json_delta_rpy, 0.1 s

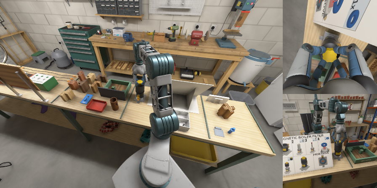R 563 -244 187, 0 0 -100, -26 97 0, 38, tips 0 -29 156, 29 0 157, 0 28 157, -28 0 157. Base. Camera 7 117 712, 59 -40 -71, -56 -83 0

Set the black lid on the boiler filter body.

{"arm": {"position": {"x": -0.4, "y": 0.2, "z": -2.4}, "grip": 0.14}}
